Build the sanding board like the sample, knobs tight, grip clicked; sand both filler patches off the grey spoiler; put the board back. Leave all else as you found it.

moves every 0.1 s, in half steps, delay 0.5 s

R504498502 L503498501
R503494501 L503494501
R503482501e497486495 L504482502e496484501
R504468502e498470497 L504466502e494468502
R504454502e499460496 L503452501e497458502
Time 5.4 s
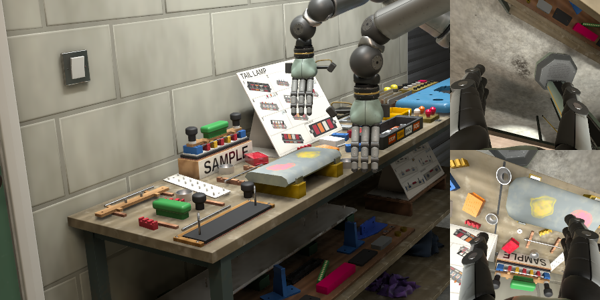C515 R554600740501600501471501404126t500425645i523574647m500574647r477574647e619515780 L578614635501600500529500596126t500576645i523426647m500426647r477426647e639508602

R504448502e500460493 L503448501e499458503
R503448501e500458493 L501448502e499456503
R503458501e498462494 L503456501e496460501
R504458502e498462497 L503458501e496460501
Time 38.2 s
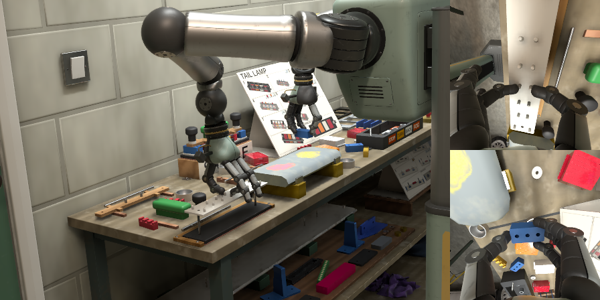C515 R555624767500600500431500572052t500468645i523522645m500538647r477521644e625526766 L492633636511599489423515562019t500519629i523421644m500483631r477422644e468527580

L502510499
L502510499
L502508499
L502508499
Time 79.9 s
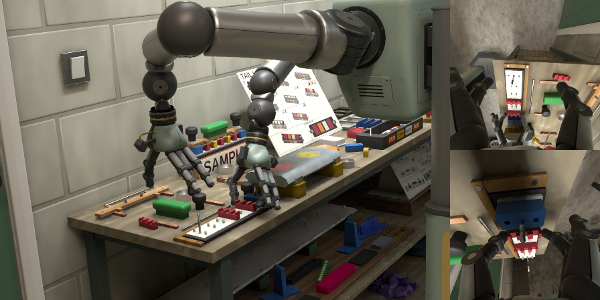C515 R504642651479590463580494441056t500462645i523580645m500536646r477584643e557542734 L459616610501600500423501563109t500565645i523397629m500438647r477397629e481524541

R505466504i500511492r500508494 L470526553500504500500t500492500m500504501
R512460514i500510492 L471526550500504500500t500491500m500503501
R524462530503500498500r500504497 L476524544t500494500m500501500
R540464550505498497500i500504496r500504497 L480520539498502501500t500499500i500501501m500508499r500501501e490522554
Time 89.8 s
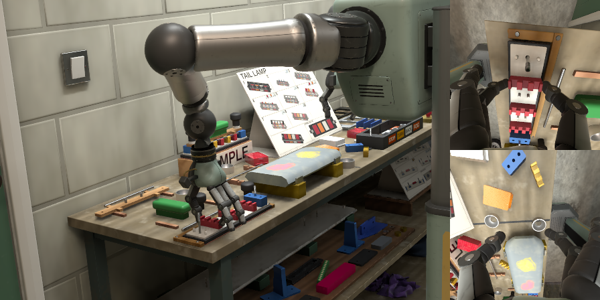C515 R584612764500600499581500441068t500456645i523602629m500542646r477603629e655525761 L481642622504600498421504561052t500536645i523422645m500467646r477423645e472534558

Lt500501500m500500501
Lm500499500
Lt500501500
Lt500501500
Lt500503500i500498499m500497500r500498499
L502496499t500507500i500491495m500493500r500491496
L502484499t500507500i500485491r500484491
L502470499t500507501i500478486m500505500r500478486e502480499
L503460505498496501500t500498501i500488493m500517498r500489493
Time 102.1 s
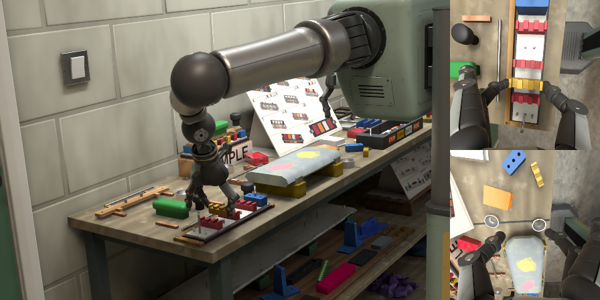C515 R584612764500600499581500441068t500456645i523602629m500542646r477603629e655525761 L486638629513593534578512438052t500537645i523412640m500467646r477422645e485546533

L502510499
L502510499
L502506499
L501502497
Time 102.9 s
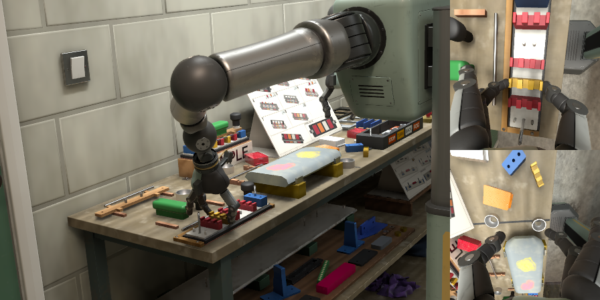C515 R584612764500600500581500441068t500456645i523602629m500542646r477603629e655525761 L486643628512593534578513438052t500537645i523412640m500467646r477422645e485547534

Rt500491503i500493506m500509502r500492507
Rt500480503i500482513m500516502r500482513
Rt500476501i500476515m500525500r500475515
Rt500478498i500478512r500479511
Rt500487498m500515498r500487506
Rt500490498m500508499
Rt500494498m500505499
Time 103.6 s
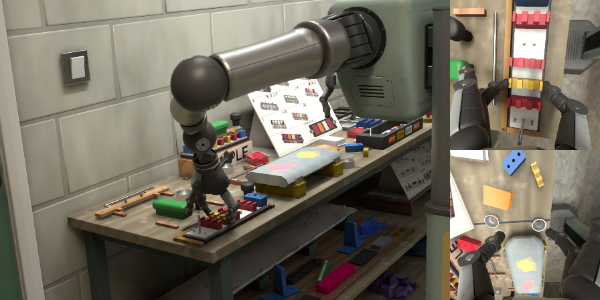C515 R584612764500600499581500441073t500454646i523601630m500545647r477601631e655525761 L486643628512593534578513438052t500537645i523412640m500467646r477422645e485547534

hold
R503500501500504500500t500503499i500495500m500496499r500495500 Lt500492499m500512498
R505500504501512502500t500507500i500492501m500493500r500492501 L502500499501502502500t500499500m500501500
R507502507501522502500t500510500i500490500m500490500r500490500 Lt500501500m500499500
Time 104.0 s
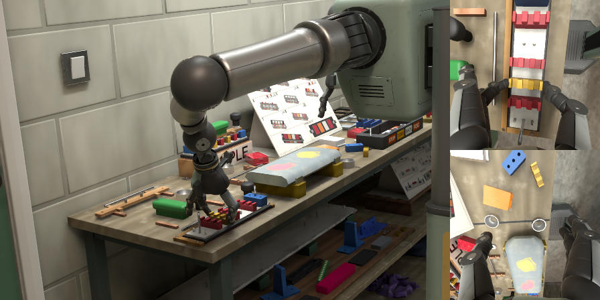C515 R584612764500600499581500441124t500429646i523575646m500571647r477576646e655525761 L486643628512593534578513438052t500537645i523412640m500467646r477422645e485547534

R509504511500530500500t500510500i500490500m500490500r500490500 L502498499500500500500
R510506512500536500500t500509500i500489500m500489500r500489500 Lt500501500
R510506515503538501500t500507500i500489500m500489500r500489500 Lt500501500m500500499
R510506515503538501500t500506500i500489500m500489500r500489500 Lt500505500m500496500r500498499
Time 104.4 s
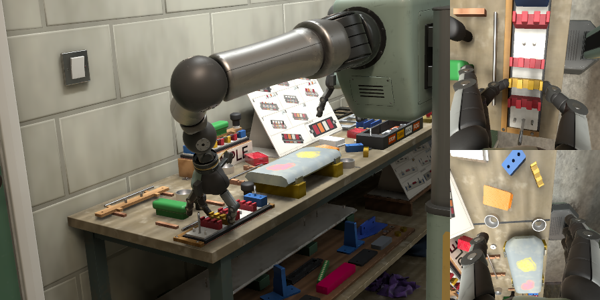C515 R584612764500600499580500440126t500426645i523573646m500573647r477573646e655525761 L486643628512593534578513438053t500537645i523412640m500466647r477422645e485547534

R512504514501538502500t500506500i500489500m500489500r500489500 Lt500508500i500494495m500492500r500487493
R512504514501538502500t500507500i500489500m500489500r500489500e503500498 L502492499t500507500i500491493m500494500r500486492
R513506516500538500500t500508499i500496500m500496500r500496500e502496499 L502480499t500503500i500493494m500497500r500486492
R510506515500536500500t500509499i500495500m500496500r500496500 L501466497500502500500t500499500i500493495r500487491
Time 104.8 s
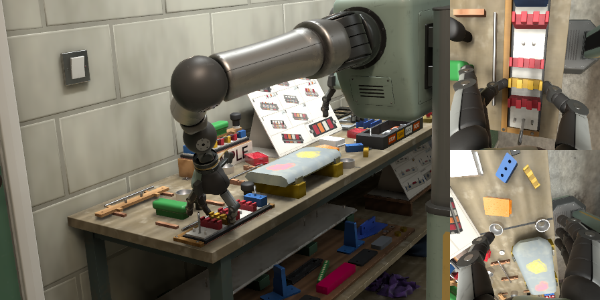C515 R585614766500600500566500425105t500437645i523560647m500560647r477560647e657527760 L486643628512593534577513438057t500538645i523412640m500464647r477422645e485547534

R512506514501536502500t500509500m500497500r500497500 L497458495498506501500t500499500i500489491r500489492
R512506514503536501500t500499500i500499500m500499500r500499500 L492458488497512502500
R512506514503538501500t500504500i500495499m500495499r500495499 L486464483492520503500i500493494r500496496
R509504513502538499500t500501500i500499500m500499500r500499500 L481470482491528504500r500497497
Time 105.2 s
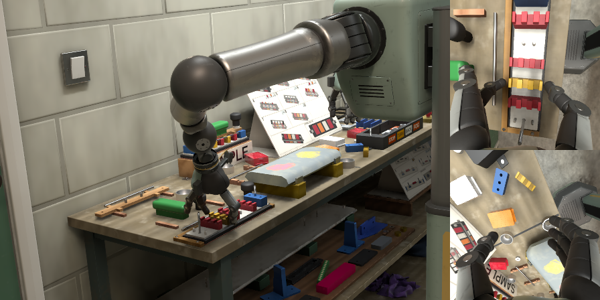C515 R587615770499600501542502409086t500444646i523547647m500547647r477547647e659528760 L486642628512593534577513438068t500544645i523410639m500458647r477413641e485547534

R510506515500538500500t500505500r500499500 L477474479492532505500i500497497r500496497
R510506515500536500500t500503500i500499500m500499500r500499500 L477476477492532505500r500497498
R512506514503536501500t500509500i500496500m500495500r500495500 L477478477492532505500r500497497
R512504514503538501500t500501500i500501500m500500499r500501500 L477478477490534507500i500497497
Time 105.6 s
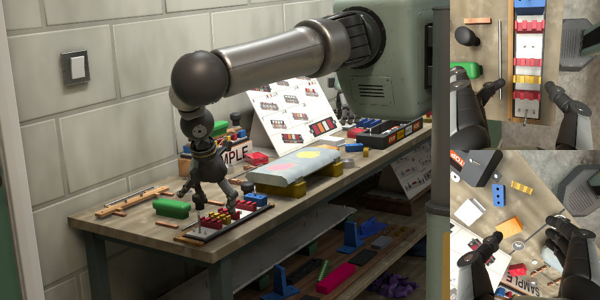C515 R590617774500600503512503401075t500451645i523543647m500543647r477543647e660530759 L485633627513594532573513433069t500544645i523401632m500458647r477400632e485544533

R512506514500538500500t500501500i500502500m500501500r500501500 L477478477491534508500
R512506514500538500500 L477478477492534510500r500497497e488484515
R510506512502538499500i500501500r500501500 L480480477493532507500e490480514
R512504514502538499500m500501500e494498502 L479478475494534509500e492478513
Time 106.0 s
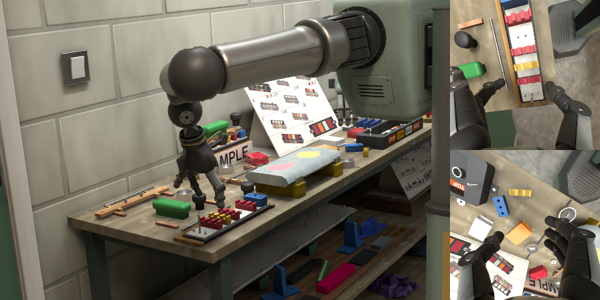C515 R591618777501600503487503401070t500454645i523542647m500542647r477542647e660530759 L480628623516596524557510419069t500544645i523399631m500458647r477398630e484543535

R510506515502536499500e492498503 L479480475494534509500e492478510
R510506515502536499500e494496502 L477478477495532510500e494476506
R512506514502538499500e494496502 L477478477495532510500e497474502
R512504514500538500500 L479478475495534510500e500472500
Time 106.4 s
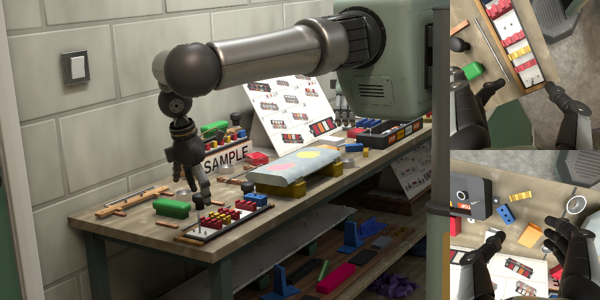C515 R594620781502600504456504410067t500457645i523542647m500541646r477541647e660531759 L474623617515598513532507405069t500544645i523400631m500458647r477400632e481539538

R510504515500536500500 L480480477498534511500e503474498
R512506514502536499500 L480480477498532511500e505478497
R512506514502538499500 L483482478497530509500e505480492
R510506512502538499500 L485484481498524508500e507480496
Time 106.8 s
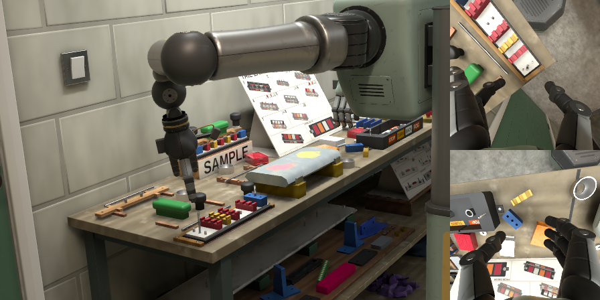C515 R595622784504600504436506424067t500457645i523542647m500542646r477541647e660531759 L470619613511599506510505401069t500544645i523400631m500458647r477400631e481536539

R509504513500538500500 L490488488499518506500
R512506514499538498500 L495492492499510503500
R511506517501536497500 L499496496501504502500
R510510515502536499500
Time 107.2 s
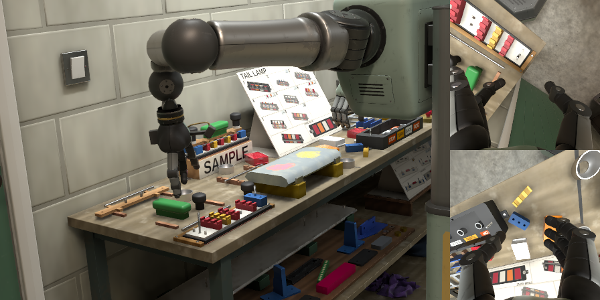C515 R597623788505600504417507444067t500457645i523542647m500542646r477542647e659530760 L465615608504600502484502401069t500544645i523400631m500458647r477400631e482530538

R510514512500534500500
R508520509500528500500
R506526506500518500500
R504522502500508500500
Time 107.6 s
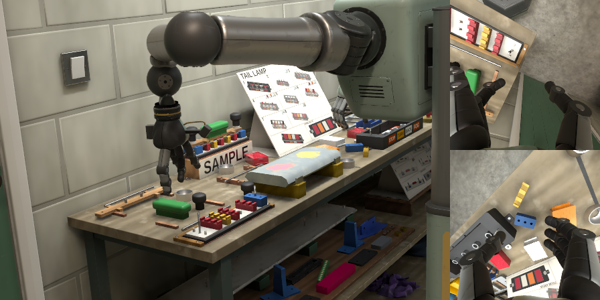C515 R599624791507600502405508471067t500457645i523542647m500542646r477542647e657531760 L462612605501600500470500404069t500544645i523400631m500458647r477400631e483528536

R503510501
hold
hold
hold
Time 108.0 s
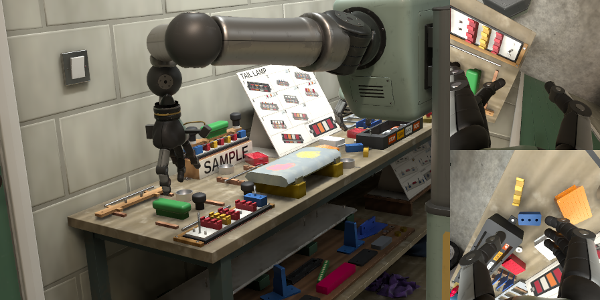C515 R601628794508600500400508495067t500457645i523542647m500542646r477542647e656532761 L462612605500600501470501405069t500544645i523400631m500458647r477400631e484528536

hold
R499498496
hold
hold
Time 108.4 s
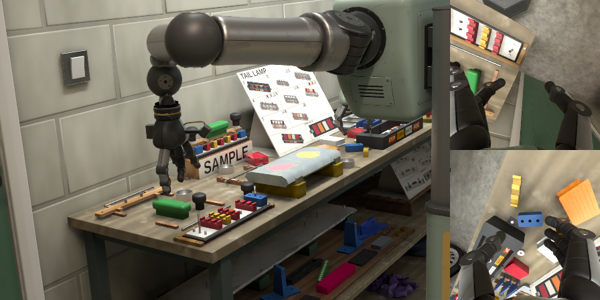C515 R601631795509600500400509499068t500457645i523542647m500542646r477542647e655532761 L462612605500600501470500405069t500544645i523400631m500458647r477400631e484528536

hold
hold
hold
hold
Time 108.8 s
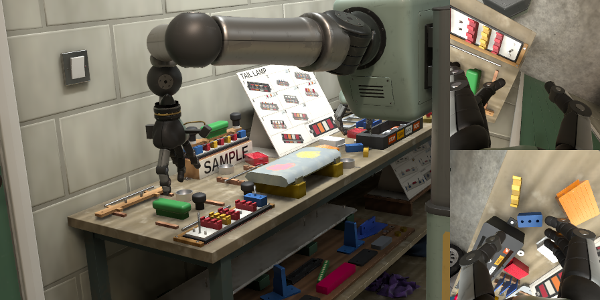C515 R601631794509600500400509498068t500457645i523542647m500542646r477542647e655532761 L462612605500600501470500405069t500544645i523400631m500458647r477400631e484528536

R498518497502502506500
R494538494502500513500
R495548496500500512500
R496548498501500509500t500501500i500498500m500498500r500498500e501520502
R499540498t500505500i500495500m500495500r500495500e497518502
R502526499t500508500i500491500m500491500r500491500e495514503
R500512500t500511500i500489500m500489500r500489500e495510503
